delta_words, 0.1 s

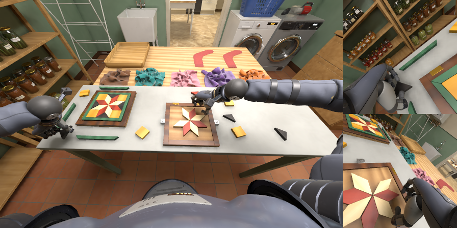R 141 458 374, -4 100 -3, -58 0 82, 24, tips 17 20 106, 16 74 108, 6 44 71, -10 40 62, -21 40 56. L -483 460 245, 0 100 1, 100 0 -6, 17, tips 17 -24 107, 17 -68 108, 6 -43 68, -10 -40 60, -21 -40 54. Camera 502, 0 80 60, 100 0 0

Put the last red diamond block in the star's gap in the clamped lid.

R right 7 down 1 away 44 tipaway 1 cw 9t500500500i500499500m500500502r500500502l500500501 L right 51 up 13 cw 8 close 15t500493498i501507497m500500498r500500498l500500498
